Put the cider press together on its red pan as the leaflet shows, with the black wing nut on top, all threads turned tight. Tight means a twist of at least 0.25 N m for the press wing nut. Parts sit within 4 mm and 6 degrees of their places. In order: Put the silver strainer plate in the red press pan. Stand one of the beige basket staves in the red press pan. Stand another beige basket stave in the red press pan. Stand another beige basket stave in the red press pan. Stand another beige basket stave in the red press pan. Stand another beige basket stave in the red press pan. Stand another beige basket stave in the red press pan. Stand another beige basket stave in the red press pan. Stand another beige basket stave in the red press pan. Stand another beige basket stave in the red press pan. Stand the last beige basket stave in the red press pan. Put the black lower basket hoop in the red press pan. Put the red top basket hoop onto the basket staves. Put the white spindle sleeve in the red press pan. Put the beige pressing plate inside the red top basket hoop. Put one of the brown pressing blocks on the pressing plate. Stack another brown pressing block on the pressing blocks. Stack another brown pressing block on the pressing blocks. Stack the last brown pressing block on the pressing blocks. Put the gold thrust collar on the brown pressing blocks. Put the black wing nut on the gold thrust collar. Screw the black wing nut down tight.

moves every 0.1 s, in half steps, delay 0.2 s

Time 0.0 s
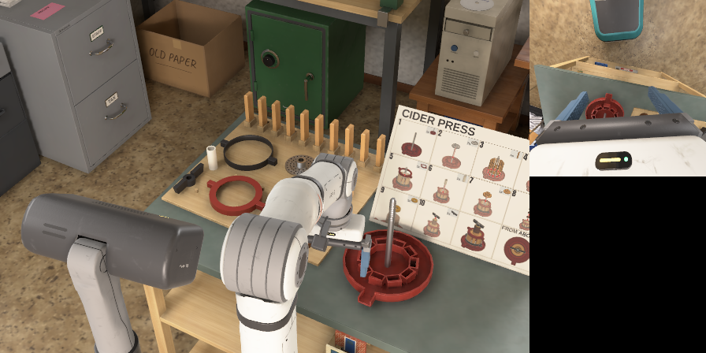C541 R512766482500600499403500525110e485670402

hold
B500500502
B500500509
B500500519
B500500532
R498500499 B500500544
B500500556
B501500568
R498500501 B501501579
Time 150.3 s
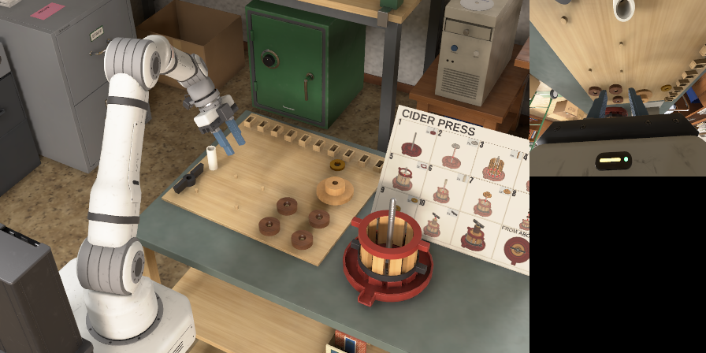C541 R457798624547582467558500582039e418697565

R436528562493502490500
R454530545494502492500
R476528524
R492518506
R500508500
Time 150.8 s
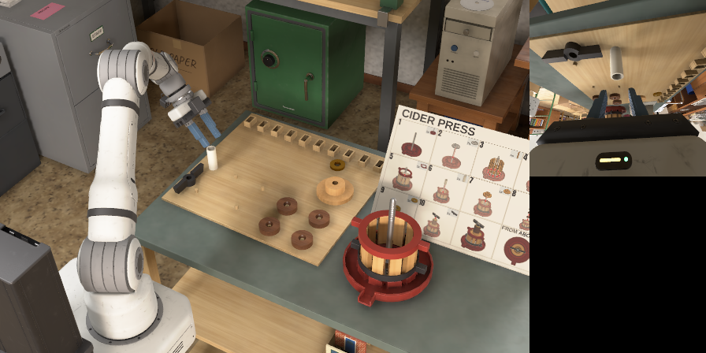C541 R445805635552576462559500581039e410711578

hold
hold
hold
R500508500
R500518500
R500530500
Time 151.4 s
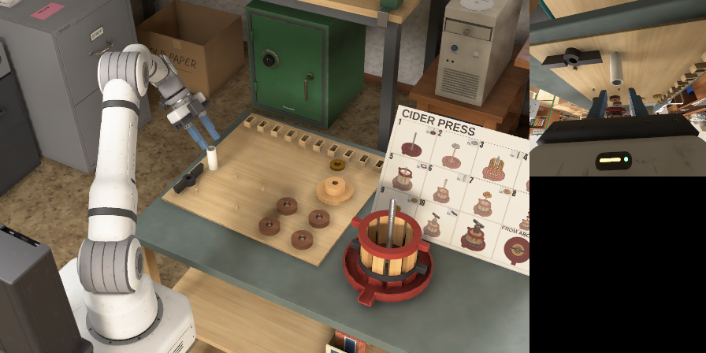C541 R444806635552577462559500581039e410712578

R500534500
R498528499
R498518499
hold
hold
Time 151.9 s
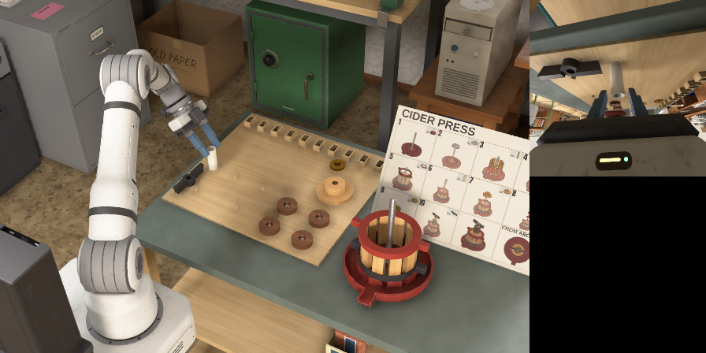C541 R444813635552577462559500581039e410716581

hold
R500498500500500500461
hold
hold
R500500500
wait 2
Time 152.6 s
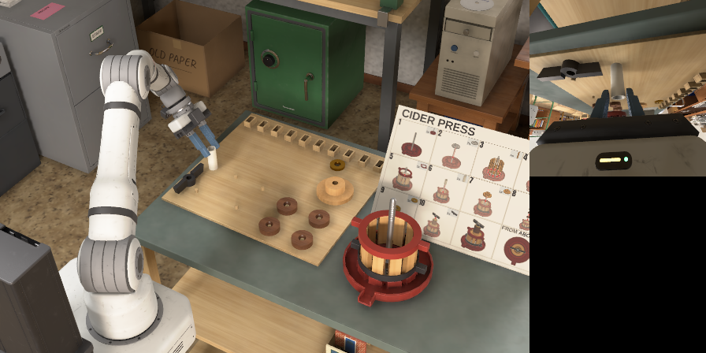C541 R444813635552577462559500581024e410716581

R500498500
R500486500
R503468497
R517452484
R534446468
R554444449500502500500
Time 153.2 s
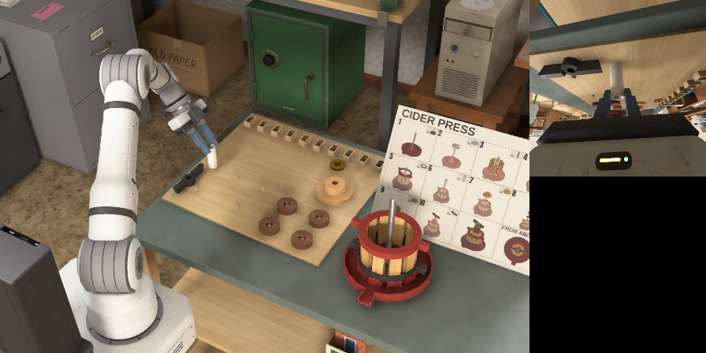C541 R445809635552577462559500581024e410712579

R567444436500504500500
R577446429
R580450427498504499500
R578454427
R578456427
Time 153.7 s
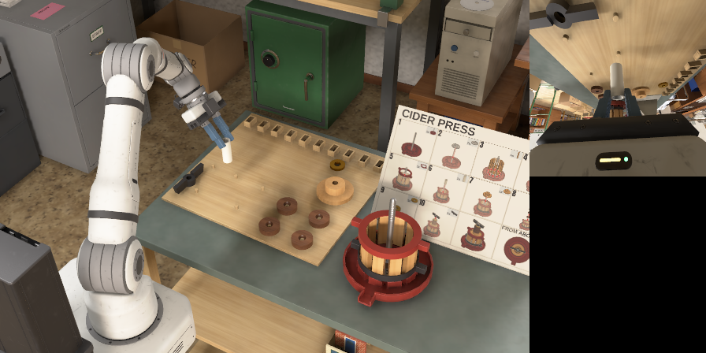C541 R462794619551577461561500580024e418698565

R580458427501502498500
R580458426500504500500
R580458426500504500500
R580458426500504500500
R580458426
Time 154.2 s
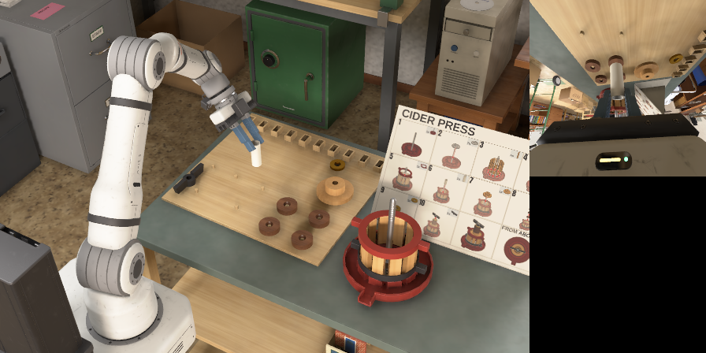C541 R480785602550577460562500578024e425688551

R580458427498504499500
R580458427
R580458427501504498500
R580458426
R578458425500504500500
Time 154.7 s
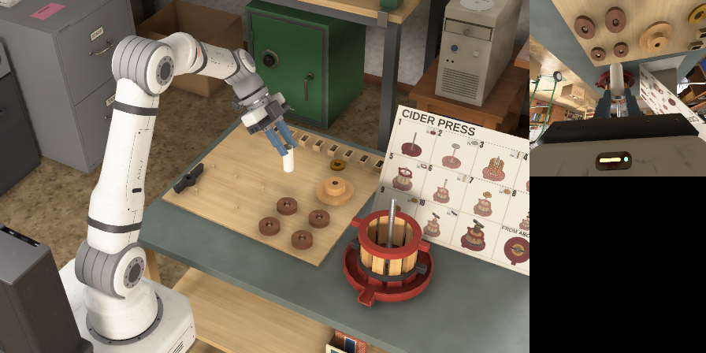C541 R500774584549577458565501576024e431683538

R580458426
R580458427498502499500
R580458426499502498500
R580458427499504498500
R582460426
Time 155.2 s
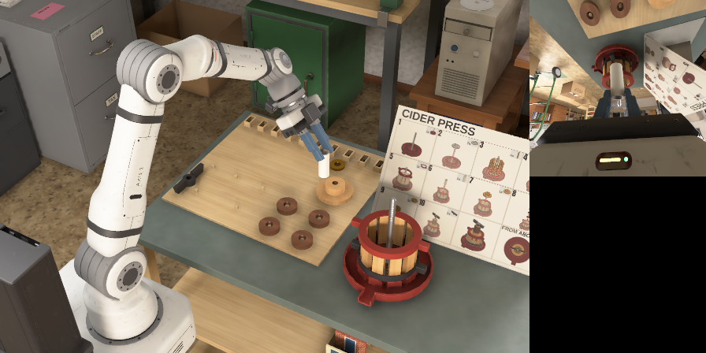C541 R522763563548577457567500574024e435680528

R582462426500504500500
R581466424
R580470426
R572480433499502498500
R560492445
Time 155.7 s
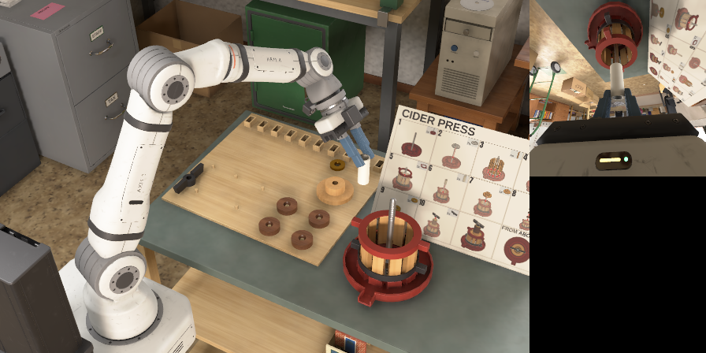C541 R543754544546577456569500573024e442681521

R537506465
R517514484500502500500
R505510497
R500504500
hold
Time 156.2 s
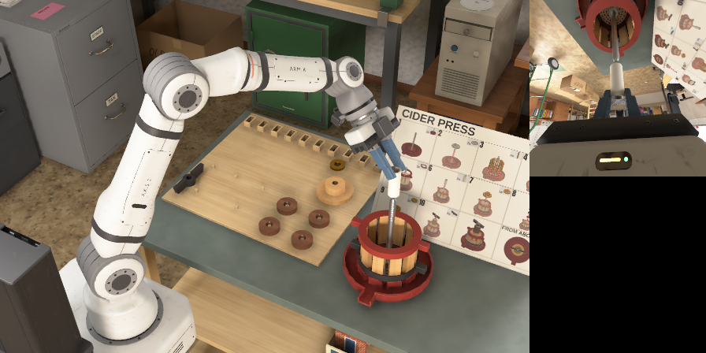C541 R551755537546577455570500572024e447683520

hold
hold
R499510502
R499518502
R499524502499500502500
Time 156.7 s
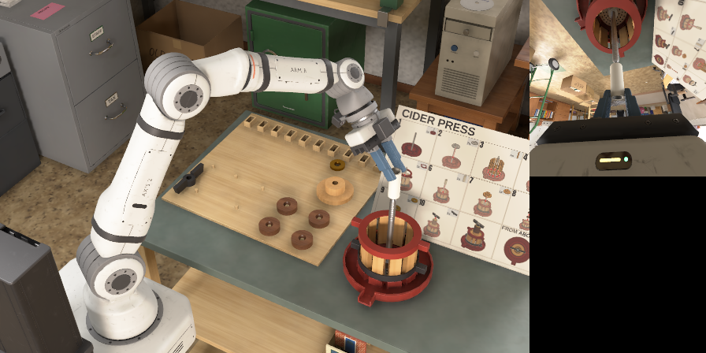C541 R551756537546577455570500571024e447683520

R500526500
R498532499
R500540500
R500554500
R500568500
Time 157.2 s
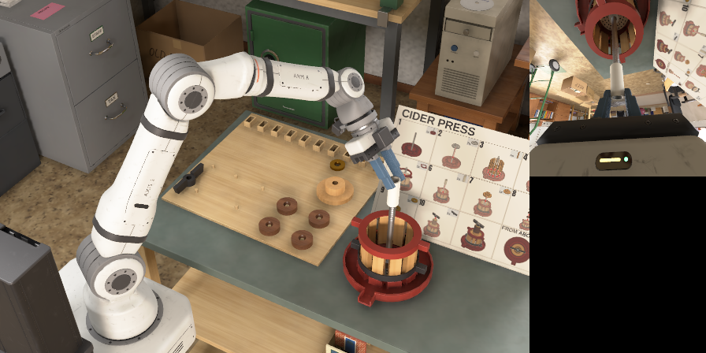C541 R551764537545577455570501571024e449684521

R500578500
R500578500
R500576500
R500576500
R500576500
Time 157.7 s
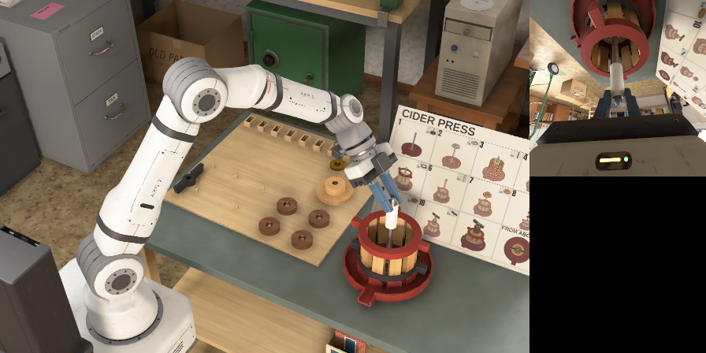C541 R551782537545577455570501571024e455689525

R500578500
R500576500
R500572500
R498554499
R498534499
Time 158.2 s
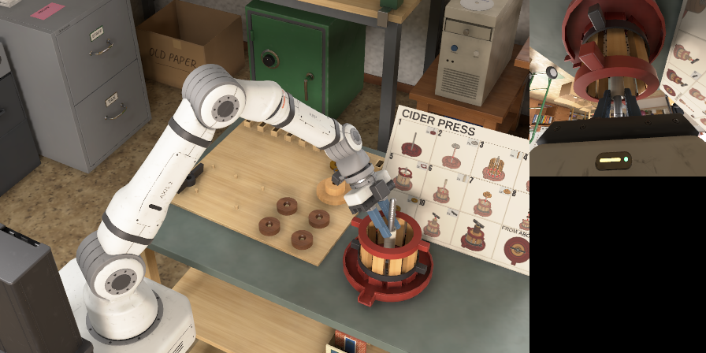C541 R552801537545577455570501571024e463696529

R500514500
hold
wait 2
R500500500500500500513
hold
hold
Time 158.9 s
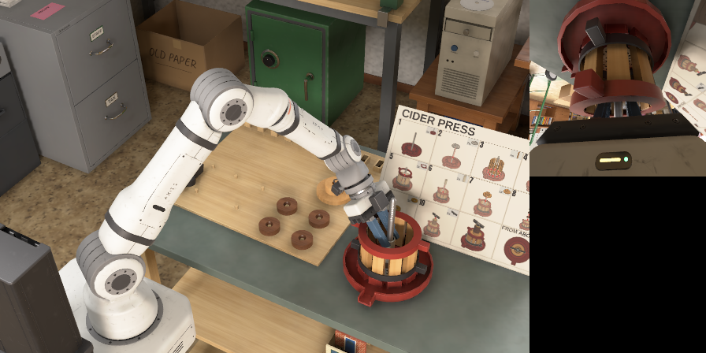C541 R552805537545577455570501571024e465698530

hold
hold
hold
R499492498
R499476498
R500454500
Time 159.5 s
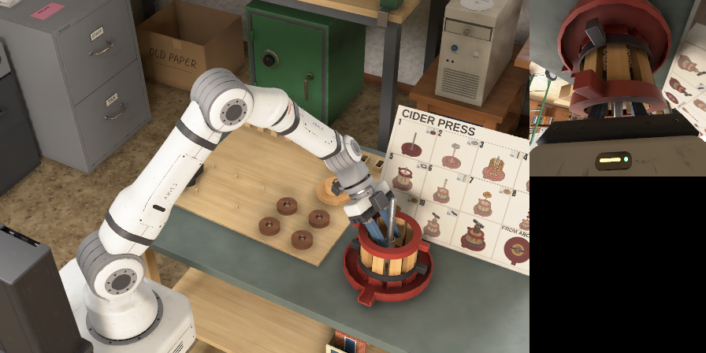C541 R552805537545577455570501571037e465698530

R499436502
R489434509
R474448526
R453470547
R435492564500502500500
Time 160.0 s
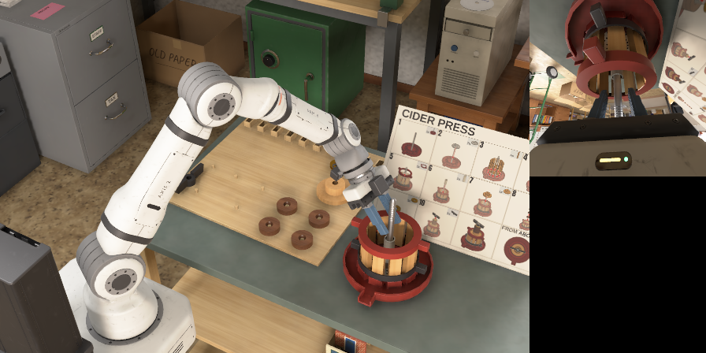C541 R549792539546577455570501571037e458692527

R429506577500504500500
R434514585
R446520593500504500500
R457518598
R468518603500504500500
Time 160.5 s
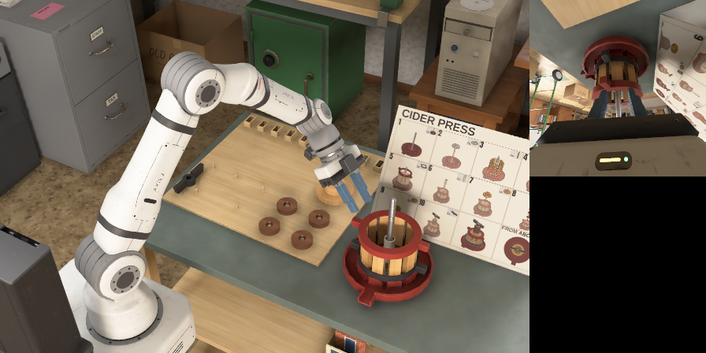C541 R534793558545577454571500570037e452692537

R475518605
R483520608500502500500
R487522607500502500500
R490530605
R492540600502502501500
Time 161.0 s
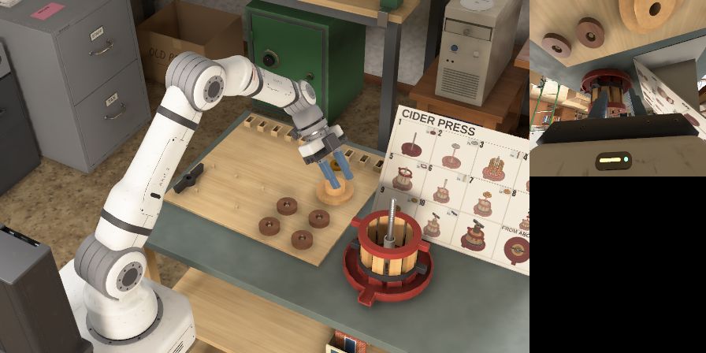C541 R527798587544576452573501568037e452702553

R494552586
R495562561501502498500
R498560537
R500542515
R501522504502500501500
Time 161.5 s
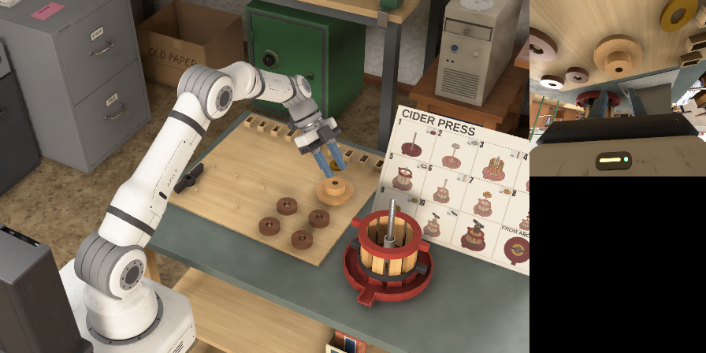C541 R526811604543576451575500567037e455719566

hold
hold
hold
R499498498500500500529
hold
R500500500
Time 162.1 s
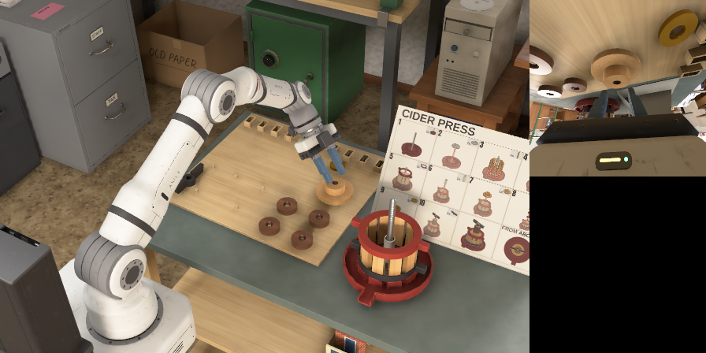C541 R526813604543577452575500567037e455720567

hold
hold
hold
hold
R500510500
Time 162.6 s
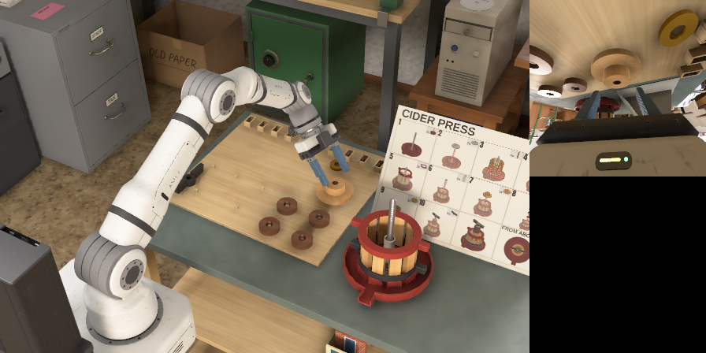C541 R526813604543576452575500567066e455721567

R500520500
R500532500
R500536500
R501530498
R500520500
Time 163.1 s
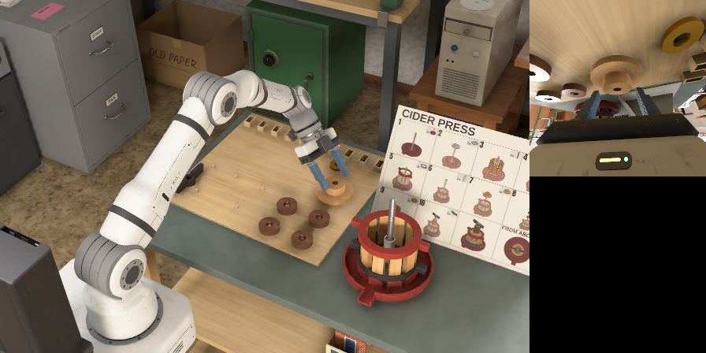C541 R526820604543576452575500567066e456724569

hold
hold
hold
R501500498500500500460
R501500498500500500460
R500500500500500500460
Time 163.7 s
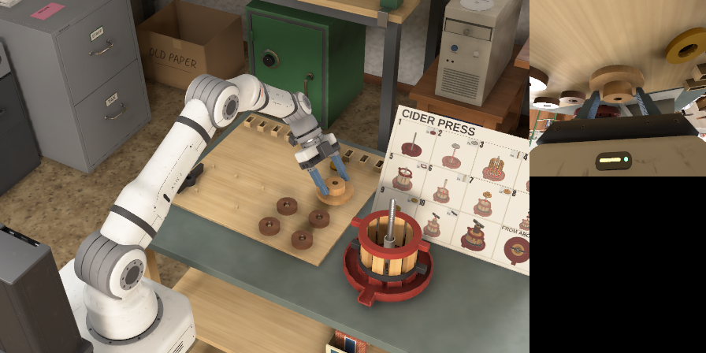C541 R526822604543576452575500567066e457725569

R498498499500500500460
R498498499500500500460
R500498500500500500490
R500496500500500500490
R500484500500500500490
R501464498
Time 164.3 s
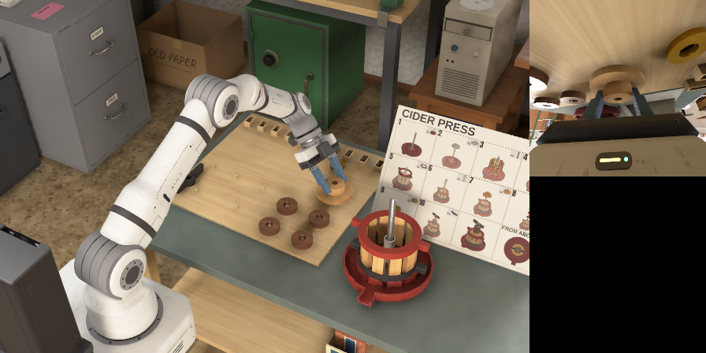C541 R526822604543576452575500567050e457725569

R502434494
R504412487
R508398473500502500500
R514396460
R520400445500504500500
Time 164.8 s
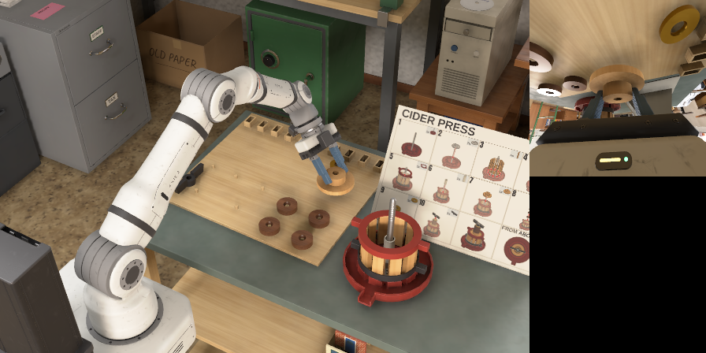C541 R527805602543577452575500567050e454715564

R523408436
R528418425498504499500
R530426417498504499500
R532434411500504500500
R533440410500504500500
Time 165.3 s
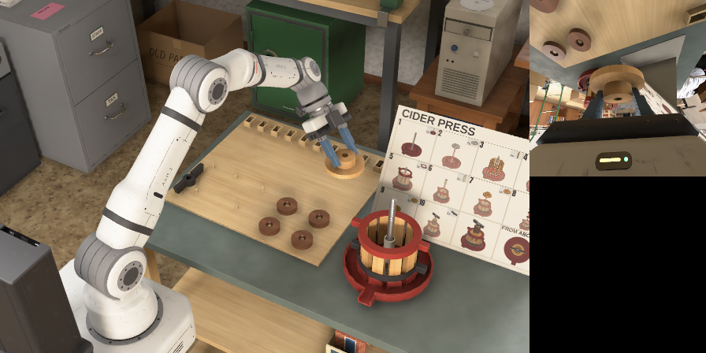C541 R533783585541576451577500564050e453701550

R536446406500504500500
R536450404498504499500
R537452402498504499500
R535454402498506499500
R537458402500506500500
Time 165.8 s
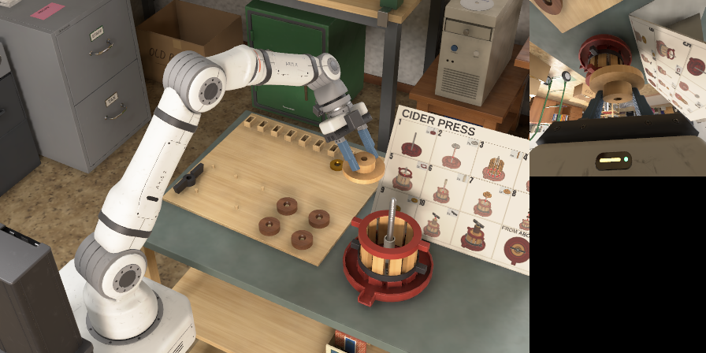C541 R541771564540577450578500562050e452691536

R537462402500504500500
R532474413500504500500
R525488428
R517504457
R508512481
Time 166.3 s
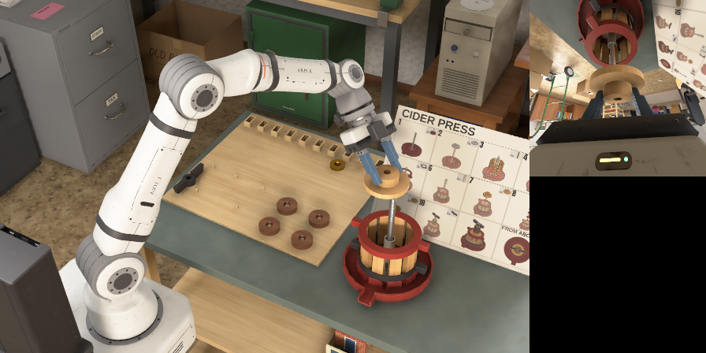C541 R550762540538577448581500559050e453687525

R501510496
hold
hold
R500508500
R500518500
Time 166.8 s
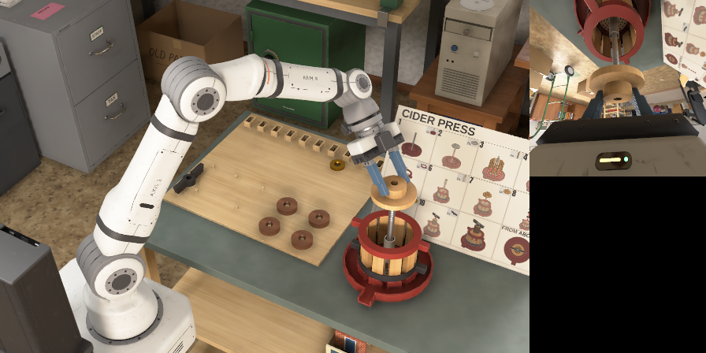C541 R551764536538577448581500559050e453687524

R501524498
R500524500
R500528500500502500500
R500536500
R500552500
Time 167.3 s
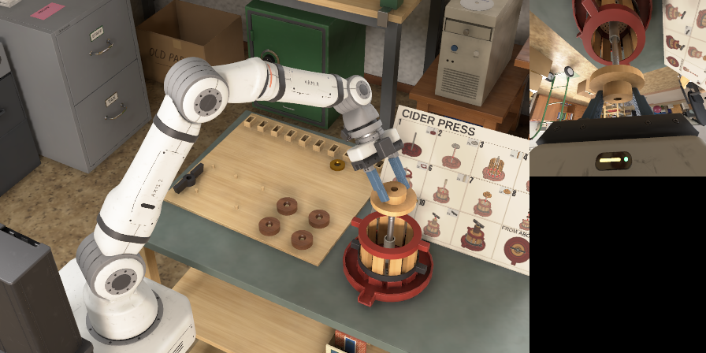C541 R551771536537576447581500558050e455689525

R500564500
R500574500
R500576500
R500574500
R500570500
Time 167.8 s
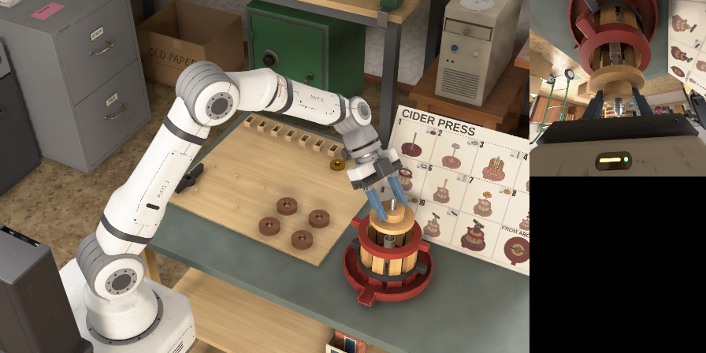C541 R552786536537576447581500558050e460693528

R500554500
R500534500
hold
R498504499
hold
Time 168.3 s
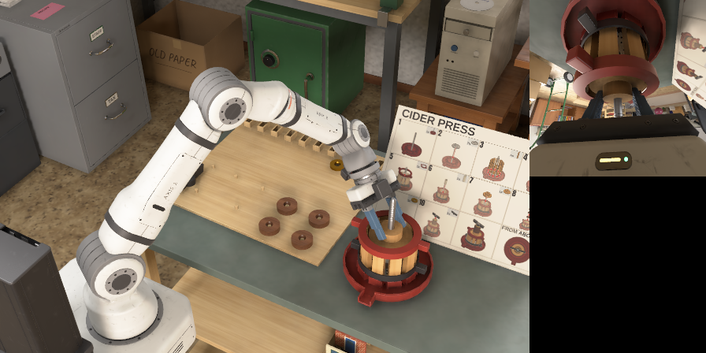C541 R552798536537576447581500558050e465698530

hold
R500502500500500500518
hold
hold
hold
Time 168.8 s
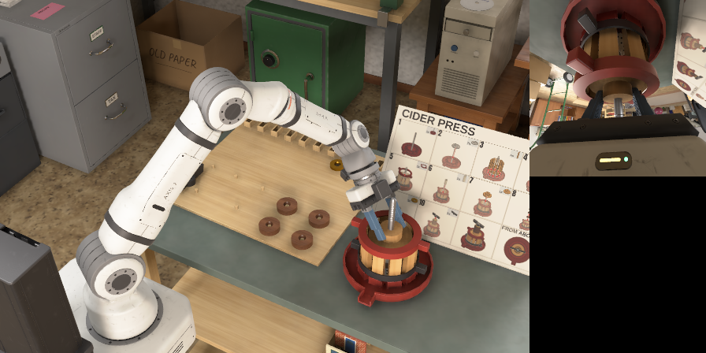C541 R552798536538576447581500558064e465698530

hold
hold
R501490498
R501476498
R495462503
R486458506
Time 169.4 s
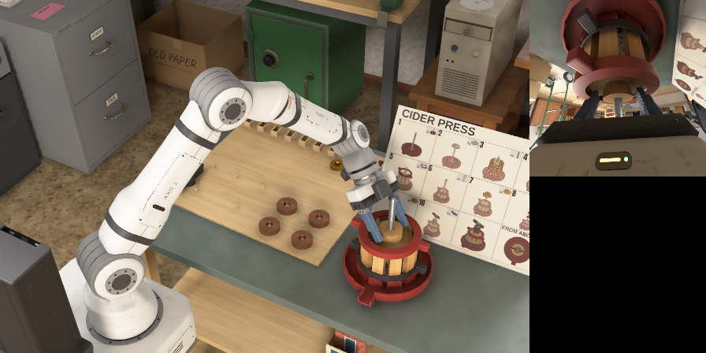C541 R552796536538576447581500558068e464697530

R463466518501500502500
R435482529505502504500
R413498541507502504500
R401510546507502506500
R399518547507502506500
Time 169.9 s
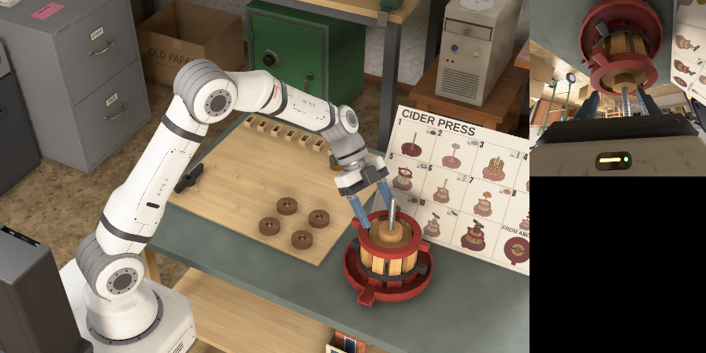C541 R540790542536578449582500558068e455690530

R399526546507502506500
R402534544507504504500
R405544545507504506500
R415556542507502506500
R425572536
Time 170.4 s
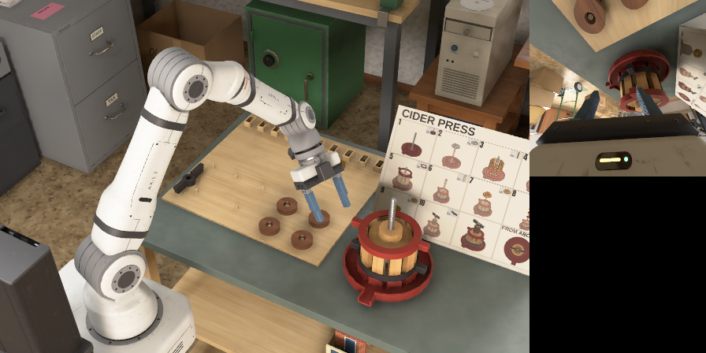C541 R513798555531583453583500556068e445687534

R442582527503502503500
R463584518503502503500
R483570510
R493548502
R496524499
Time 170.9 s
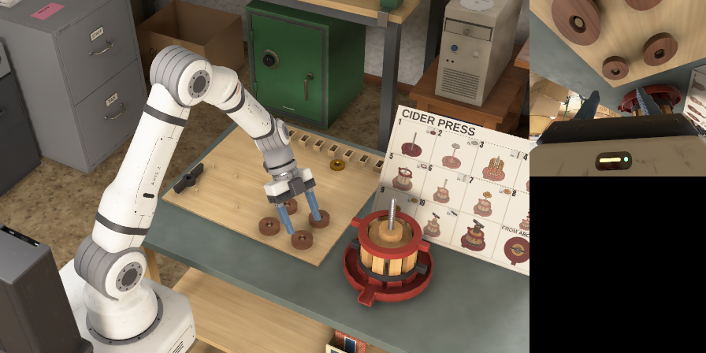C541 R503816560530584455583500555068e447693543

hold
R500500500
hold
hold
hold
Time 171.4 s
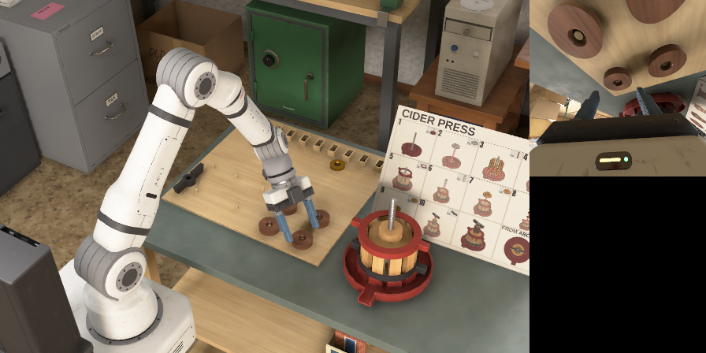C541 R502819560529584455583500555068e448694545

R500514500
R502530501
R502534501
R500526500
R498512499
hold
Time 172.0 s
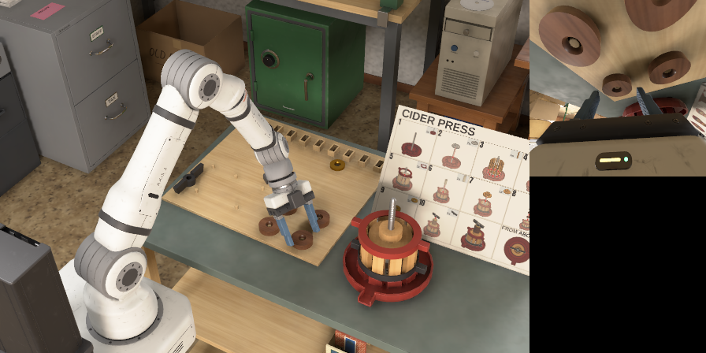C541 R503824560529584455583500555068e451697547

R500500500
R500500500
hold
R500500500500500500460
R500500500500500500460
R500500500500500500460
R500500500500500500460
R500500500500500500460
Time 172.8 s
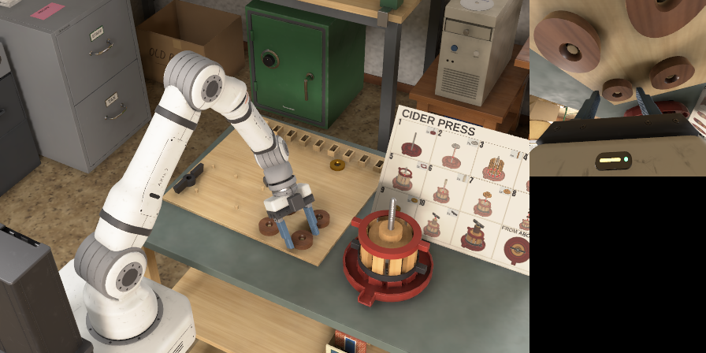C541 R503825560529584455583500555053e451698548

R500500500500500500490
R500492500500500500490
R500476500500500500490
R503452497
R508426494
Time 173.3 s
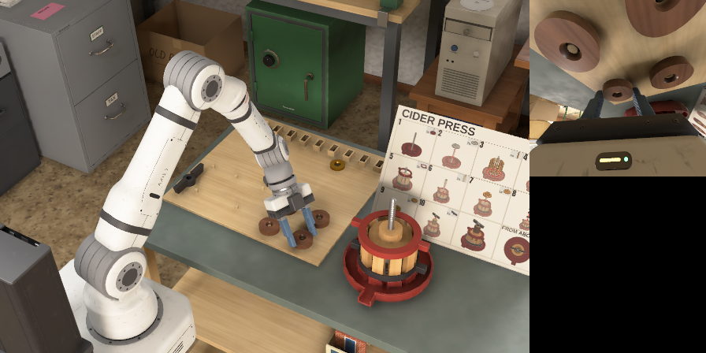C541 R503823560529584455583500555052e450697547

R519410491500502500500
R532402484
R544404477500504500500
R554408472500506500500
R561416470
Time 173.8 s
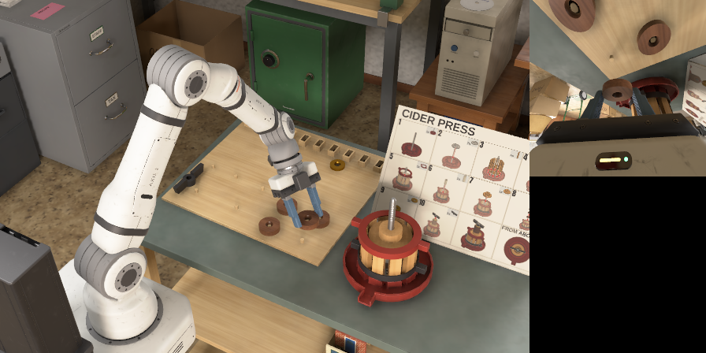C541 R508802557529585455584500554052e444687536

R568422468498506499500
R573426465498506499500
R576428462498506499500
R578432460500506500500
R578436460501506498500
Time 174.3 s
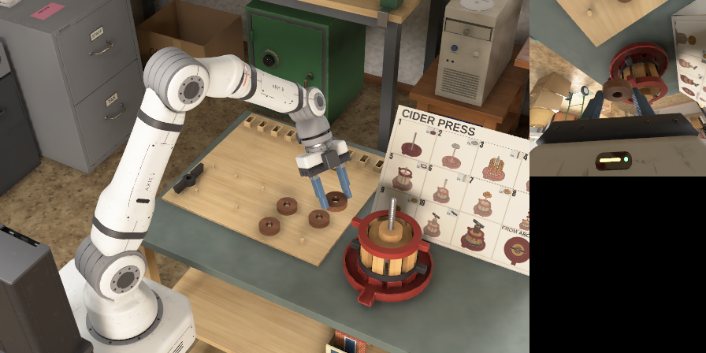C541 R527780548526585453587501549052e446685528

R580438461499506498500
R582440462499506498500
R575452464498506499500
R563472469500506500500
R544490479
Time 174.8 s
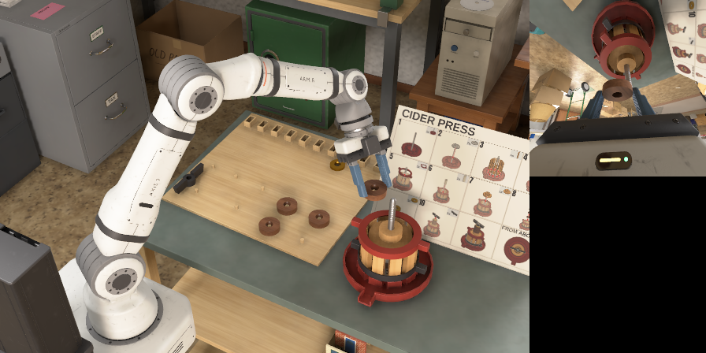C541 R547766538523585452590501544052e454688524

R522506490
R507512496
hold
hold
hold
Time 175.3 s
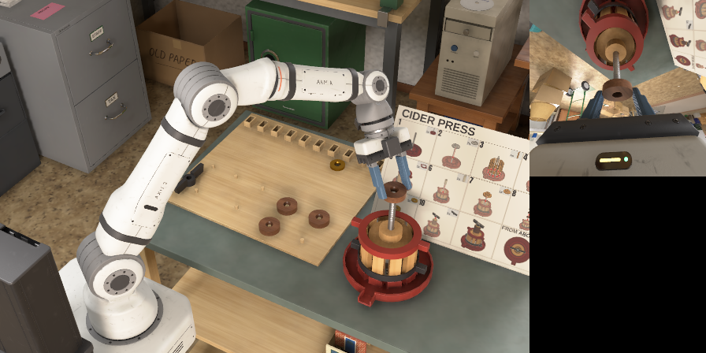C541 R551767536523585452590500544052e459691524

R500508500
R500518500
R500524500
R500524500
R500526500
R500534500
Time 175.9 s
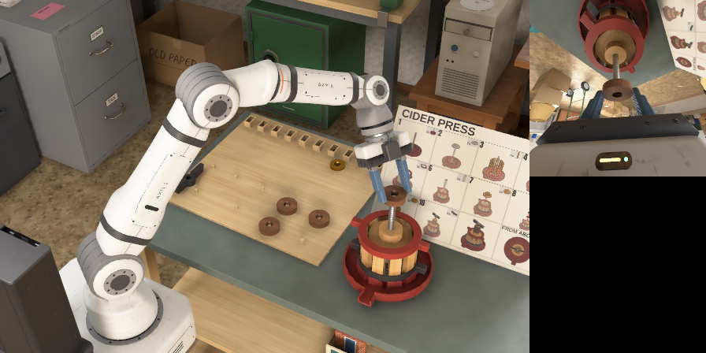C541 R551771536523585452590500544052e460691524

R500550500
R500564500
R500572500
R500568500
R501552498
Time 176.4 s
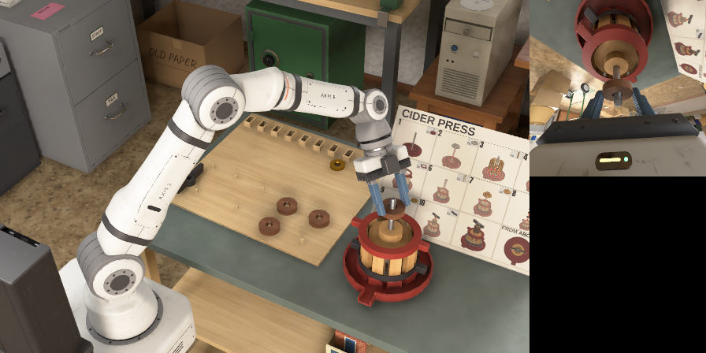C541 R551783536523585452590500544052e463695526

R500532500
R500516500
hold
hold
R501502498500500500516
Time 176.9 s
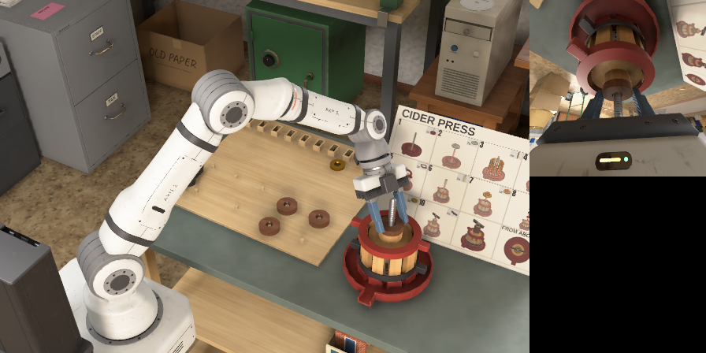C541 R551792536523585452590500544052e466697527

hold
hold
hold
hold
hold
